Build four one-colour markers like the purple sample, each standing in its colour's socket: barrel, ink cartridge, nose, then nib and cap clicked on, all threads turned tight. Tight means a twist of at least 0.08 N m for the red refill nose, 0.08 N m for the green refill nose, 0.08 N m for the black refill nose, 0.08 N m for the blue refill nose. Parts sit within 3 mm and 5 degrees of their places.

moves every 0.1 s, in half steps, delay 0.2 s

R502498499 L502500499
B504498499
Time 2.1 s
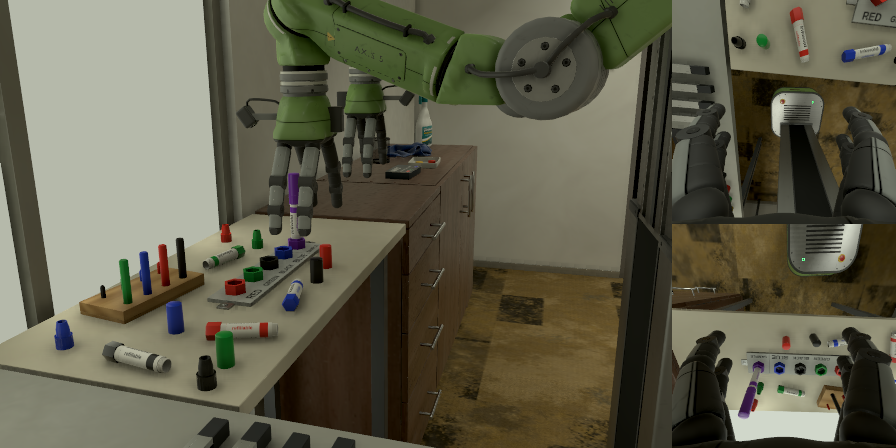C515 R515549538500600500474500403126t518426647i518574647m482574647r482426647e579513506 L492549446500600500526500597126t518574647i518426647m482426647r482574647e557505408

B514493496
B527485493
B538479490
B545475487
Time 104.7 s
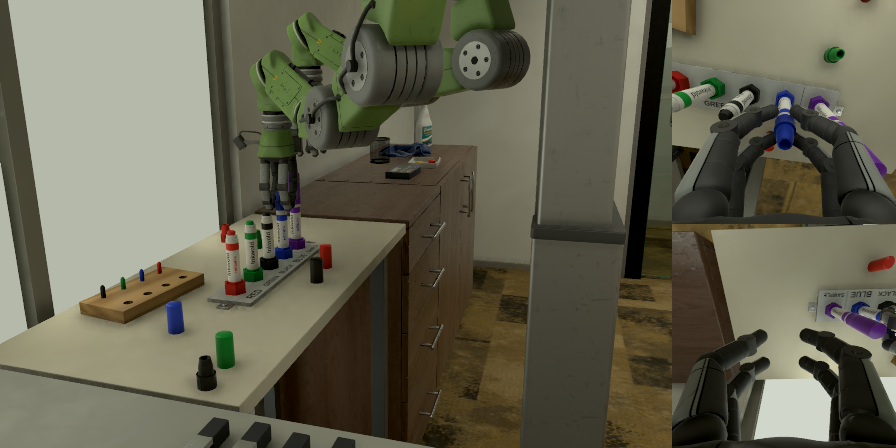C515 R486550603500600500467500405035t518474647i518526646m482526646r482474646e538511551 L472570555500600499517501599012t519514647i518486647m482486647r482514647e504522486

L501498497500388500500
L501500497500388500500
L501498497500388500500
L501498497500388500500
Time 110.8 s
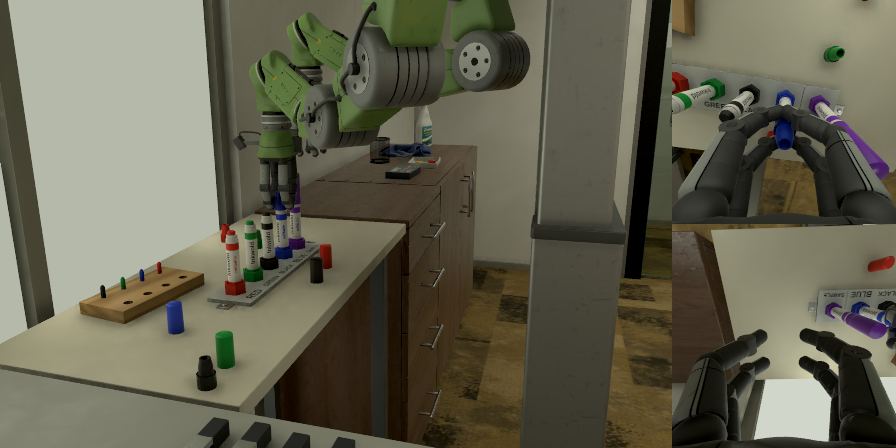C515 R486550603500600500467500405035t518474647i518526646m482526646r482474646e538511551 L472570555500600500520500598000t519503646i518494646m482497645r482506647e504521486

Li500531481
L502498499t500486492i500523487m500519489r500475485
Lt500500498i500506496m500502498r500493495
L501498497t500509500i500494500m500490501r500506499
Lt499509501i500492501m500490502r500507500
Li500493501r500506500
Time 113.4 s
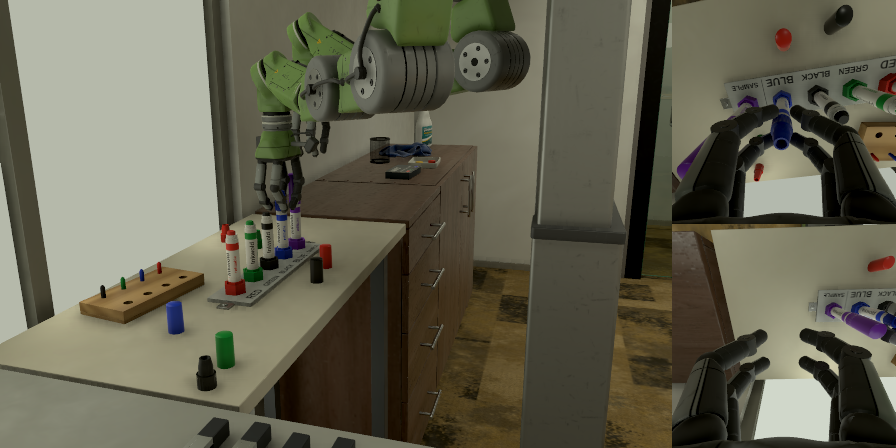C515 R486550603500600500467500405035t518474647i518526646m482526646r482474646e538511551 L472570555500600500461500408012t518514647i518486647m482486647r482514647e504511485

L501498497500388500500
L501498497500386500500
L502498499502388499500e500490500
L501498497501388502500
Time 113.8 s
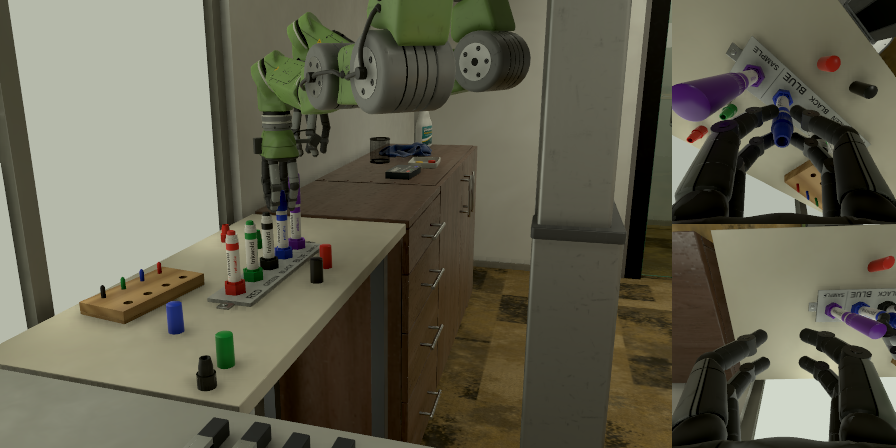C515 R486550603500600500467500405035t518474647i518526646m482526646r482474646e538511551 L472570555500600499544499410012t518514647i518486647m482486647r482514647e504506485

L502500496501388502500e500498500
L502498496500386500500e500500500
Re498498501 L501498497500394500500e498506501
L501498497500436500500
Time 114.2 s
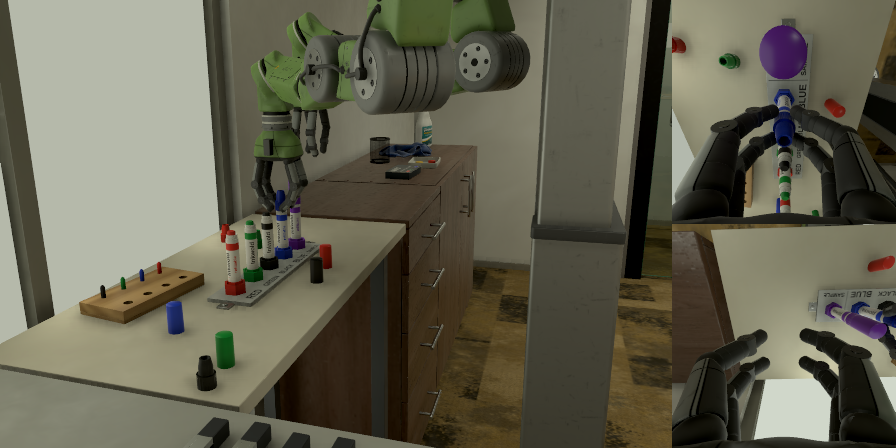C515 R486550603500600500467500405035t518474647i518526646m482526646r482474646e538511551 L472570555500600500597500474012t518514647i518486647m482486647r482514647e504504484

L501500497500478500500
L501498497
hold
Lt500497500i500503500m500503500r500497500
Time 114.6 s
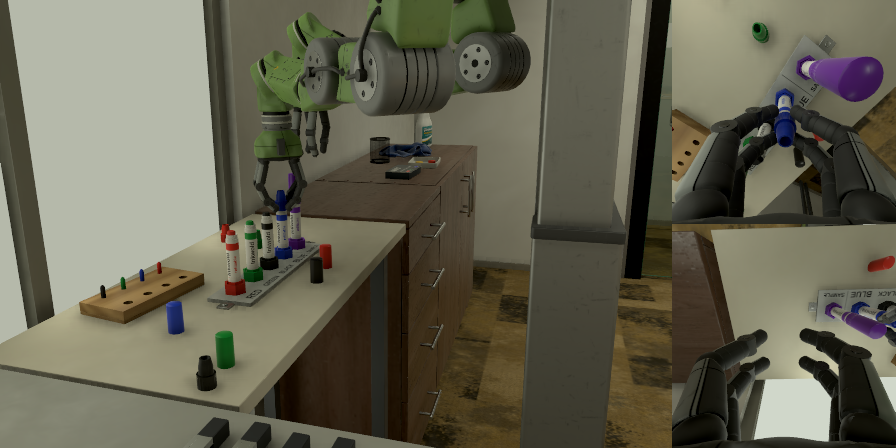C515 R486550603500600500467500405035t518474647i518526646m482526646r482474646e538511551 L472570555500600500597500524012t518514647i518486647m482486647r482514647e504505485

Lt500495500i500505500m500505500r500495500
Lt500495500i500506500m500506500r500495500
Lt500495500i500506500m500506500r500495500
Lt500495500i500506500m500506500r500495500
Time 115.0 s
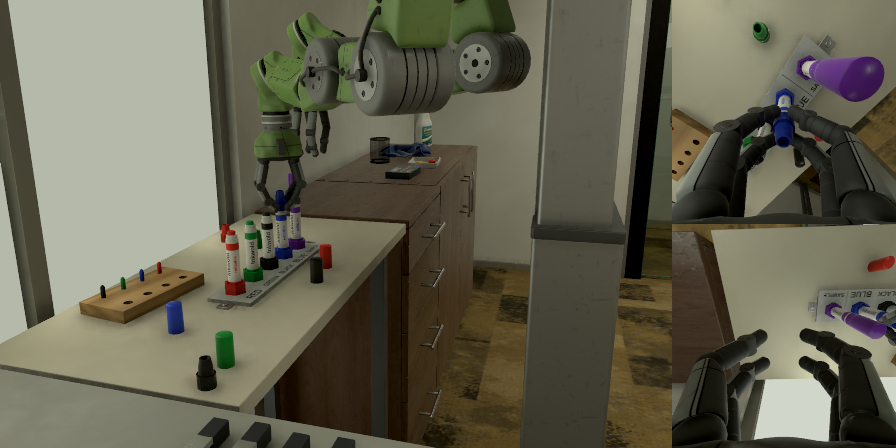C515 R486550603500600500467500405035t518474647i518526646m482526646r482474646e538511551 L472570554500600500597500524005t518510647i518489647m482489647r482511647e504505485

Lt500496499i500506498m500506498r500494498
Lt500488494i500518491m500518491r500482491
Lt500481489i500527483m500527483r500473484
Lt500480489i500528483m500528483r500472484
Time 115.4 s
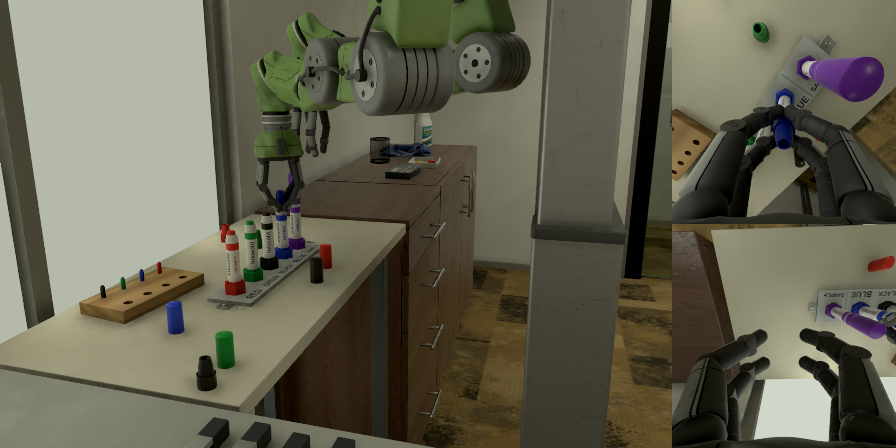C515 R486550603500600500467500405035t518474647i518526646m482526646r482474646e538511551 L472570555500600500597500524000t518507647i518494647m482494647r482507647e504505485

Li500528483m500528483r500472483
L502498499500508500500i500529482
L502498499500548500500t500480489m500529482r500472483
L501498497500590500500r500471482
L502498496502608499500t500479488i500531480m500531480r500470481
